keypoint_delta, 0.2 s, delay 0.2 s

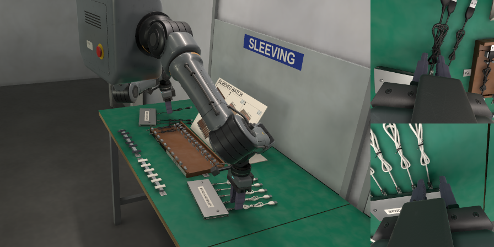R 211 770 1049, 0 100 0, 28 0 -96, 30. L -56 750 1824, 17 98 3, 16 0 -99, 20. Base. Camera 809, 2 41 91, 100 -4 0

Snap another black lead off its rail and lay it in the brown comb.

R500500499 L509492408476502518476502477 B500500500
